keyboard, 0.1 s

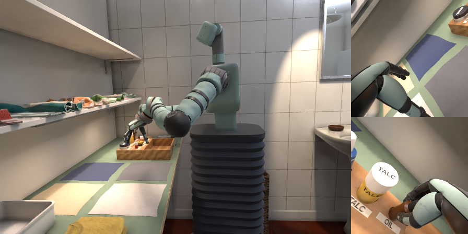R -322 325 1548, 1 100 0, -99 1 15, 20, tips 13 22 104, 18 54 105, 3 55 106. L -195 255 1020, 0 100 0, 100 0 -9, 81, tips 13 10 103, 18 -89 104, 3 -90 105. Base. Camera 438, -1 14 99, 100 4 0

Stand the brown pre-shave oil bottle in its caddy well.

R> f3 x14
